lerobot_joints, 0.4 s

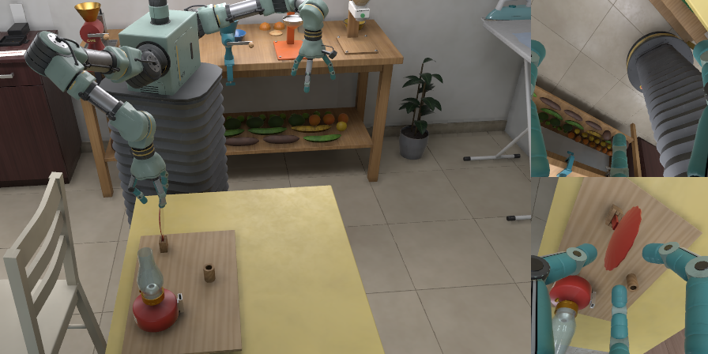R joints 29 124 -63 125 -92 54 150, 206 -540 207, 7 2 -100, 94 34 8, 51, tips 0 -33 146, 29 17 147, -30 17 146. L joints 105 21 -92 83 -115 117 -66, 537 83 336, 0 0 -100, 0 -100 0, 142, tips 0 82 147, 71 -41 147, -71 -41 147. Torso joints 426. Base. Camera 822 -1618 1107, -21 79 -57, 97 25 -1
{"right_j1.pos": 28.9, "right_j2.pos": 123.9, "right_j3.pos": -63.3, "right_j4.pos": 125.2, "right_j5.pos": -91.8, "right_j6.pos": 53.7, "right_j7.pos": 150.2, "right_grip.pos": 36, "right_thumb_x.pos": 0.0, "right_thumb_y.pos": -33.4, "right_thumb_z.pos": 146.1, "right_index_x.pos": 29.1, "right_index_y.pos": 17.3, "right_index_z.pos": 146.7, "right_middle_x.pos": -29.5, "right_middle_y.pos": 16.8, "right_middle_z.pos": 146.4, "left_j1.pos": 105.4, "left_j2.pos": 20.6, "left_j3.pos": -92.3, "left_j4.pos": 82.9, "left_j5.pos": -115.1, "left_j6.pos": 116.5, "left_j7.pos": -66.3, "left_grip.pos": 100, "left_thumb_x.pos": 0.0, "left_thumb_y.pos": 82.0, "left_thumb_z.pos": 146.6, "left_index_x.pos": 71.1, "left_index_y.pos": -41.0, "left_index_z.pos": 146.5, "left_middle_x.pos": -71.1, "left_middle_y.pos": -41.0, "left_middle_z.pos": 146.5, "t1.pos": 426.2, "forward.pos": 0.0, "left.pos": 0.0, "turn_left.pos": 0.0}

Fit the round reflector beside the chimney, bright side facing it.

{"right_j1.pos": 28.1, "right_j2.pos": 122.3, "right_j3.pos": -63.6, "right_j4.pos": 124.9, "right_j5.pos": -93.4, "right_j6.pos": 52.8, "right_j7.pos": 152.1, "right_grip.pos": 31, "right_thumb_x.pos": 0.0, "right_thumb_y.pos": -29.4, "right_thumb_z.pos": 146.1, "right_index_x.pos": 25.1, "right_index_y.pos": 14.3, "right_index_z.pos": 146.7, "right_middle_x.pos": -25.5, "right_middle_y.pos": 14.8, "right_middle_z.pos": 146.4, "left_j1.pos": 105.4, "left_j2.pos": 20.5, "left_j3.pos": -92.3, "left_j4.pos": 82.8, "left_j5.pos": -115.1, "left_j6.pos": 116.5, "left_j7.pos": -66.3, "left_grip.pos": 100, "left_thumb_x.pos": 0.0, "left_thumb_y.pos": 82.0, "left_thumb_z.pos": 146.6, "left_index_x.pos": 71.1, "left_index_y.pos": -41.0, "left_index_z.pos": 146.5, "left_middle_x.pos": -71.1, "left_middle_y.pos": -41.0, "left_middle_z.pos": 146.5, "t1.pos": 426.2, "forward.pos": 0.0, "left.pos": 0.0, "turn_left.pos": 0.0}
